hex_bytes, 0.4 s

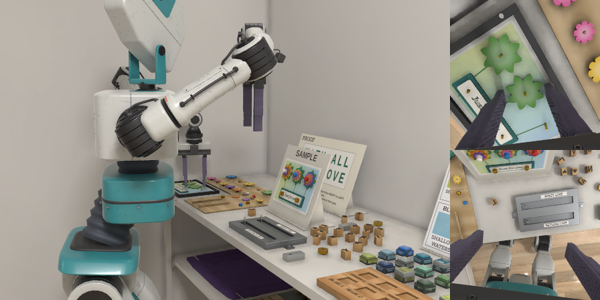R 81 144 1434, 0 100 0, 16 0 -99, 128. L -119 431 1932, 2 100 -1, 100 -2 5, 61. Base. Camera 448, 0 15 99, 100 0 0

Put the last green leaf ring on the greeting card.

8008008008008008000006FEA176F88197FF959755800800800
